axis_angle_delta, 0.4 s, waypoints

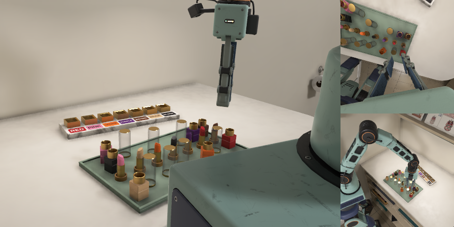R 458 -147 136, -1 1 -100, 75 -67 -1, 29. Camera -92 263 328, 84 -43 -34, -44 -90 4

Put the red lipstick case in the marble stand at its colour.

position: 0.4 -2.8 -3.1; rotation: -0.01 -0.05 1.00 7.8
